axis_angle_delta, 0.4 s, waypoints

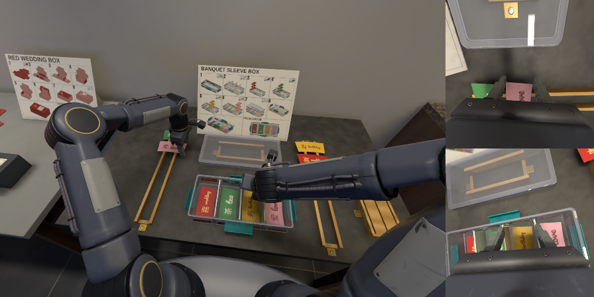R 397 -53 72, 48 7 -87, -8 -99 -12, 66. L 571 243 27, 0 0 -100, -99 11 0, 58. Base. Camera 50 11 654, 65 9 -76, 13 -99 0

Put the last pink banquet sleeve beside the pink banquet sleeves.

right position: 0.0 -0.1 1.2; rotation: 0.53 -0.85 0.02 0.1
left position: -0.1 -0.6 1.9; rotation: 0.03 -0.40 0.92 1.1; gripper: 5.2
base: 0.0 0.0 0.0
